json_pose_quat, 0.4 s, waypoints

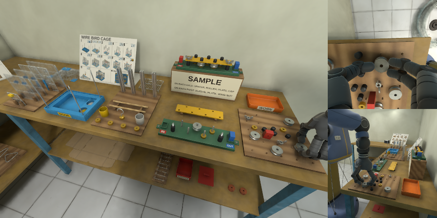R 658 -381 17, 1 1 -100, -100 0 -1, 31, tips 0 -30 159, 15 24 160, -15 22 161. Camera 134 23 543, 70 27 -67, 36 -93 -1
{"arm": {"position": [0.658, -0.381, 0.017], "rotation": [0.004, -0.707, 0.707, 0.000], "gripper": 0.031, "thumb": [0.000, -0.030, 0.159], "index": [0.015, 0.024, 0.160], "middle": [-0.015, 0.022, 0.161]}}

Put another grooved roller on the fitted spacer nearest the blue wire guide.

{"arm": {"position": [0.658, -0.380, 0.019], "gripper": 0.014, "thumb": [0.000, -0.019, 0.155], "index": [0.015, 0.014, 0.157], "middle": [-0.015, 0.016, 0.157]}}
